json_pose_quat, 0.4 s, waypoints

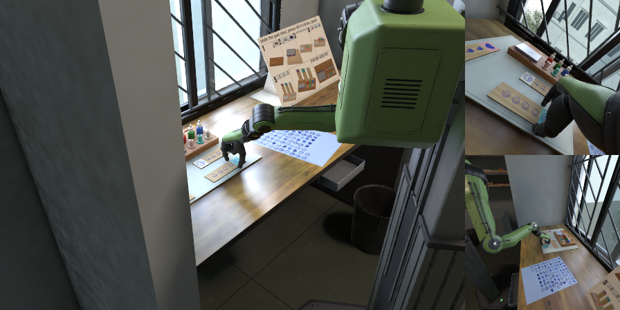R 399 -349 774, 2 0 -100, 83 -56 2, 26, tips 15 19 124, 15 75 125, 6 43 74, -10 40 66. Base. Camera 215 737 1552, 14 -81 -57, -99 -16 -2
{"arm": {"position": [0.399, -0.349, 0.774], "rotation": [0.005, 0.884, 0.468, 0.010], "gripper": 0.026, "thumb": [0.015, 0.019, 0.124], "index": [0.015, 0.075, 0.125], "middle": [0.006, 0.043, 0.074], "ring": [-0.010, 0.040, 0.066]}, "base": [0.000, 0.000, 0.000]}

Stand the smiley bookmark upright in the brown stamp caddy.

{"arm": {"position": [0.398, -0.348, 0.772], "rotation": [0.006, 0.884, 0.467, 0.012], "gripper": 0.017, "thumb": [0.015, 0.027, 0.124], "index": [0.015, 0.067, 0.125], "ring": [-0.010, 0.040, 0.067]}}
